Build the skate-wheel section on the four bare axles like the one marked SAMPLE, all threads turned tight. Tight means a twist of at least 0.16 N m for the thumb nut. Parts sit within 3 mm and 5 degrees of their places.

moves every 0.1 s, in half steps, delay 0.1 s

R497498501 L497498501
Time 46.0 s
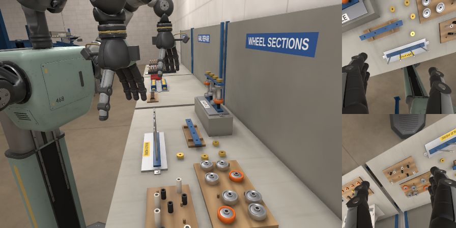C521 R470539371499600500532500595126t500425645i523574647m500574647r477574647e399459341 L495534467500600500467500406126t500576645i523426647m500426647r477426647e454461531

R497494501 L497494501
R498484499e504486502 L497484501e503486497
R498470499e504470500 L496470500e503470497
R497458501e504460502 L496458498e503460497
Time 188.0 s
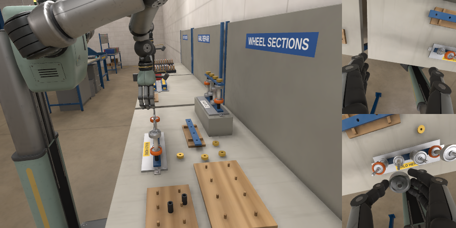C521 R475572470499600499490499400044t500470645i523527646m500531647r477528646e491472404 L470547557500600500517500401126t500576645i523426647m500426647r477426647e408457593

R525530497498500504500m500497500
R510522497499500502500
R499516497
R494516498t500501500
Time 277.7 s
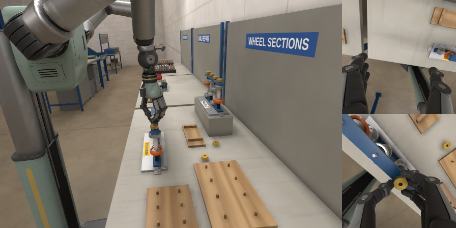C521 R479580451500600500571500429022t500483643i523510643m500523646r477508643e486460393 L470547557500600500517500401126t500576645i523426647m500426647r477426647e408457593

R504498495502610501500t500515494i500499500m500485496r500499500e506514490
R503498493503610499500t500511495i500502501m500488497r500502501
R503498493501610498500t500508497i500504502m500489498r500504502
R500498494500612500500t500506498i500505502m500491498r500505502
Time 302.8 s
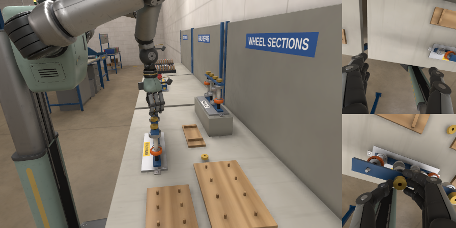C521 R478579470500600499526499403024t500480645i523517646m500522647r477516646e490470407 L470547557500600500517500401126t500576645i523426647m500426647r477426647e408457593

R500500496502616501500t500509497i500497499m500490497r500498499
R500500496502618501500t500510497r500497499
R500500496500616500500t500508497e507524494
R500500496500616500500t500507498m500492498r500499500
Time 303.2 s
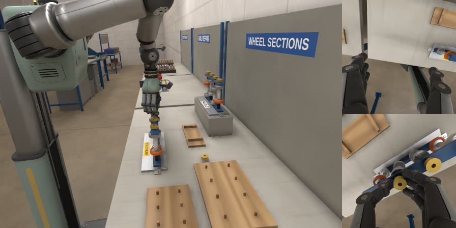C521 R479579470499600499442499418023t500481645i523514645m500522647r477514645e492476404 L470547557500600500517500401126t500576645i523426647m500426647r477426647e408457593

R498500495500616500500t500506498i500501500r500501500e499496497
R498500495503618499500t500505499i500501501r500502501e497492497
R498500495503618499500t500504499i500502501m500493498
R498500495502618501500e502508496
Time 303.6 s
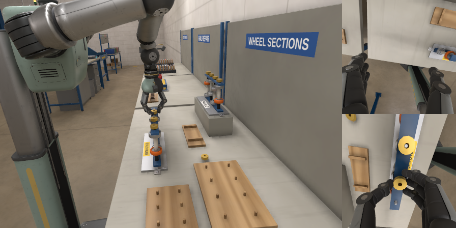C521 R479579469499600501400499492024t500481645i523515646m500522647r477515646e492477403 L470547557500600500517500401126t500576645i523426647m500426647r477426647e408457593

R498500495502618501500e497492501
R497500497500616500500t500503499r500501500
R497500497500616500500i500501500e503514497
R497500497502618501500e500498500
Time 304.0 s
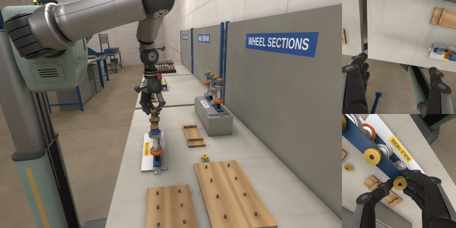C521 R478579469500600501431499572024t500480645i523516646m500522647r477516646e492478402 L470547557500600500517500401126t500576645i523426647m500426647r477426647e408457593

R495500496502618501500e499496502
R495500496502618501500t500504499m500492498
R496500498502618501500t500505498i500499500r500499500e498498506
R496500498500616500500t500506498e498490510
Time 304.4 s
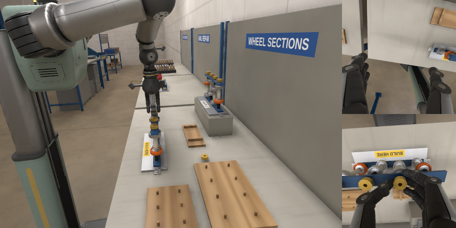C521 R478579469500600501512499599024t500481645i523517646m500522647r477516646e492477402 L470547557500600500517500401126t500576645i523426647m500426647r477426647e408457593

R496500498500618500500
R498500499503608499500m500491498
R499500497503568499500e500508500
R499500497500524500500t500505499m500493498
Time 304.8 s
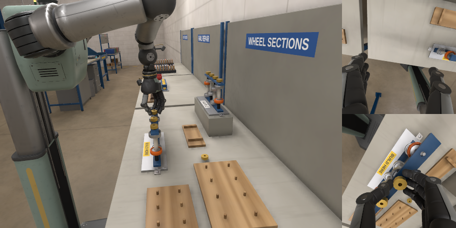C521 R478579469501600501575498566024t500481645i523516646m500522647r477515646e493479403 L470547557500600500517500401126t500576645i523426647m500426647r477426647e408457593

Rt500504499
Rr500501500
Rt500503499m500495499
R500500496499498502500t500501500m500498500r500501500
Rt500499500m500501500
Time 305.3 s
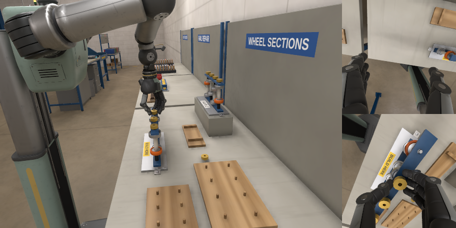C521 R478579469501600501576499565024t500481645i523516646m500522647r477516646e492478403 L470547557500600500517500401126t500576645i523426647m500426647r477426647e408457593

R500498496500496500500i500501500
R499498497500490500500t500499500i500502500m500501500r500501500
R499498497500464500500t500499500m500501500
R499500497500434500500t500497500i500504500m500503500r500503500
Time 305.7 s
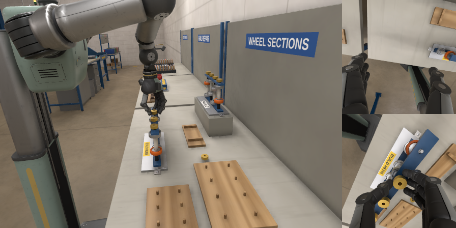C521 R478579469500600500571500570027t500479645i523517646m500524647r477516646e492478403 L470547557500600500517500401126t500576645i523426647m500426647r477426647e408457593

R499500497500412500500t500493499i500507500m500506499r500508500
R498498499498396499500t500493500i500507501m500505500r500508501e496480509
R498498499498392499500t500495500i500506501m500502500r500507501
R499498497500388500500t500498500m500499500e493476508
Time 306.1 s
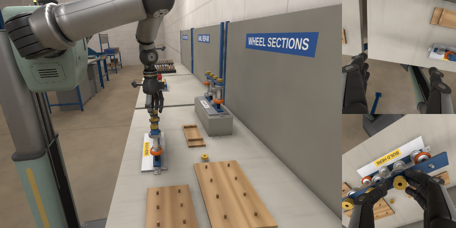C521 R478579469500600500510500600037t500473645i523523646m500528647r477523646e492474404 L470546557500600500517500401126t500576645i523426647m500426647r477426647e408457593

R501498498500388500500m500498500
R501498498500390500500
R499498497498392499500e494480510
R499500497498390499500m500499500
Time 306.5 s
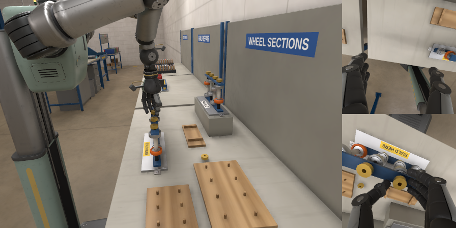C521 R479579469500600500433500574037t500472645i523525647m500527647r477525647e490470406 L470547557500600500517500401126t500576645i523426647m500426647r477426647e408457593

R497498501500388500500e493480512
R498498499500390500500
R498498499500388500500e490476513
R498500499498390499500
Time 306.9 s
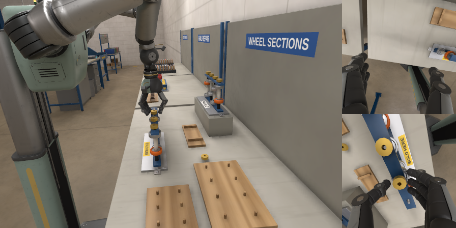C521 R479579469500600500400500499036t500472645i523525647m500526647r477526647e488465408 L470547557500600500517500401126t500576645i523426647m500426647r477426647e408457593

R498498499498390499500
R498498499500390500500e488478513
R496500498500390500500
R496498498500390500500
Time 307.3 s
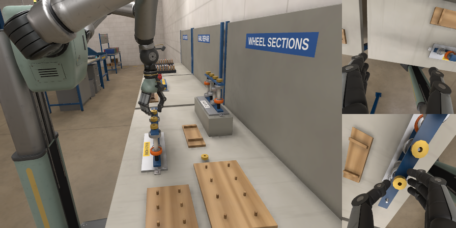C521 R479579470500600500433500426036t500472645i523525647m500526647r477526647e486460411 L470547557500600500517500401126t500576645i523426647m500426647r477426647e408457593

R496498498500388500500e487478516
R497498497500390500500
R497498497500390500500
R497500497498388499500e485480520
